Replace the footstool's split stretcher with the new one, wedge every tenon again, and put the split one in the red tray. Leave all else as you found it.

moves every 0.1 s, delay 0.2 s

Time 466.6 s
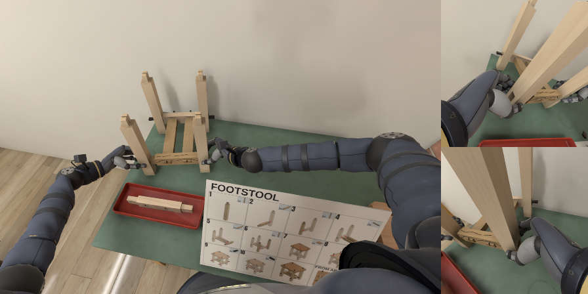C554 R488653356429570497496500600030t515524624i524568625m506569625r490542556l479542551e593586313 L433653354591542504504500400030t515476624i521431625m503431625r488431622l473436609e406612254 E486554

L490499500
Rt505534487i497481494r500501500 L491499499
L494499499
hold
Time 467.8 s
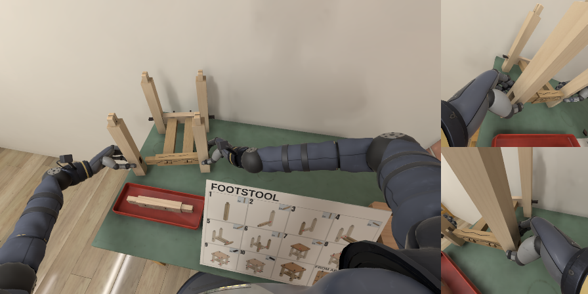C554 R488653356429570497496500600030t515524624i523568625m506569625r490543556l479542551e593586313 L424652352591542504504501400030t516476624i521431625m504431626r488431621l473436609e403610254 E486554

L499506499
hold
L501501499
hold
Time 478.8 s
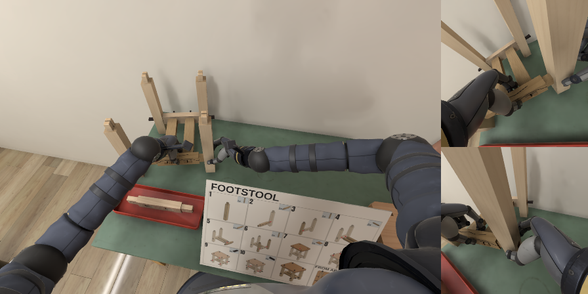C554 R493652356429570497496500600030t515524624i523568625m506568625r490543556l479542551e597585311 L464652355513599499505499400018t516470624i525437625m506436625r490458556l478459551e414612263 E486554

R511498501
R511498501
R511498500
R510498500
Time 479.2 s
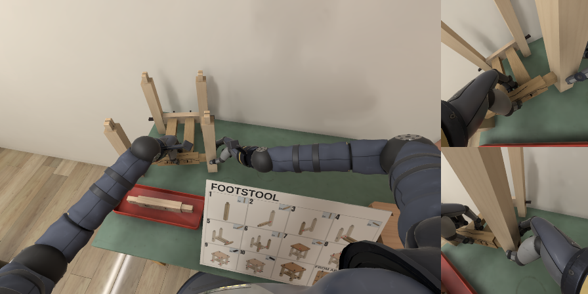C554 R496652357429570497496500600030t515524624i523568625m506568625r490543556l479542551e599585310 L464652355513599499505499400018t516470624i525437625m506436625r490457556l478459551e414612263 E486554

R506498499
hold
R500500499
hold
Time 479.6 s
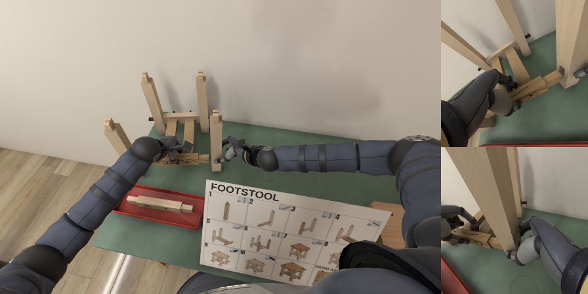C554 R500652357429570497496500600030t515524624i523568625m506568625r490543556l479542551e602583308 L463652355513599499505499400018t515470624i525437625m506436625r490457556l478459551e414612263 E486554

R501499500
R508495506500502500500 L501499500
R516492514500504500500e506490501 L501500500501500501500
R521492522501505500500e507489501 L501501500501500502500
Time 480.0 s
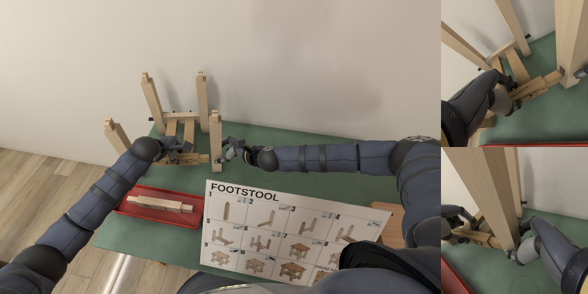C554 R500652357429570497496500600030t515524624i523568625m506568625r490543556l479542551e602584308 L463652355513599499505499400018t515470624i525437625m506436625r490457556l478459551e414612263 E486554

R523494527501506500500 L501501499
R523495529500507500500 L501501499
R522494530500507501500
R522496530501507501500
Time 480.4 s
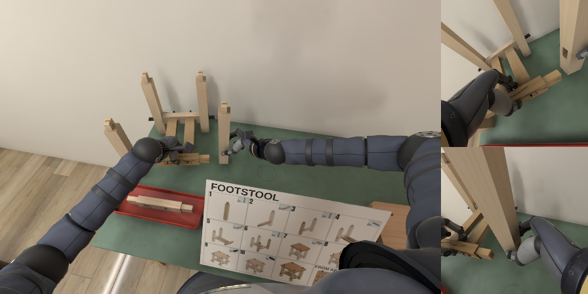C554 R508649366429570503503499600030t515524624i523568625m506568625r490543556l479542551e605580308 L464653355511599500505500400018t515470624i525437625m506437625r490457556l478459551e414612263 E486554

R522501529501507501500
R520508527501508500500
R516512523500508500500 L500499500
R509512513500505500500e493509500
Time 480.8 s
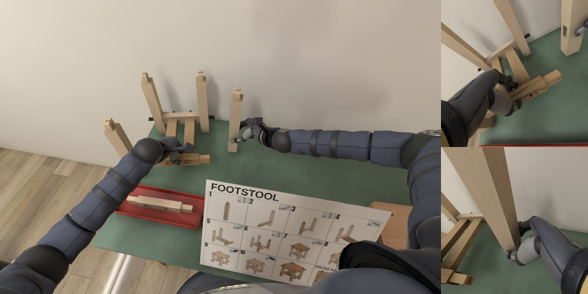C554 R517648379429569510513499599030t515524624i523568625m506568625r490543556l479542551e606579308 L464653355511599500505500400018t515470624i525437625m506436625r490457556l478459551e414612263 E486554

R503510504e495507500
Re497505500
R501501499t503535487
hold
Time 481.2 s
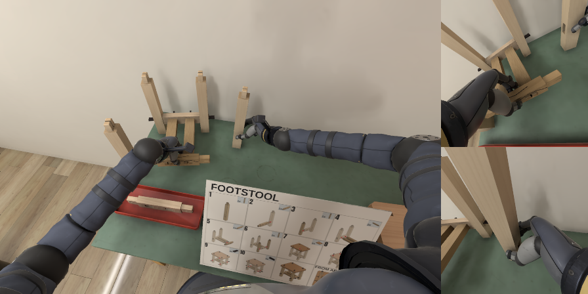C554 R521654386430569515520499598030t515524624i523569625m506568625r490543556l479542551e603583308 L464653355511599500505500400018t515470624i524437625m506437625r490457556l478459551e414612263 E486554

hold
hold
hold
L500498499
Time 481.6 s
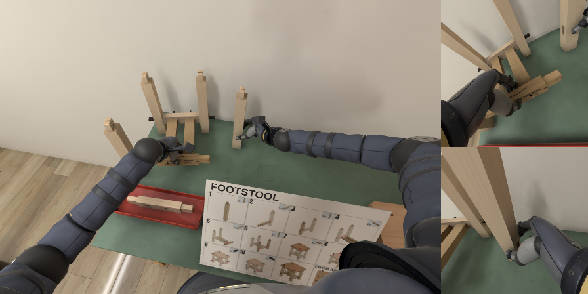C554 R522654386430569516520499598030t515524624i523568625m506568625r490543556l479542551e603583308 L464653355511599500505500400018t515470624i524437625m506437625r490457556l478459551e414612263 E486554

hold
hold
L500499500500500501500
hold
L500499500
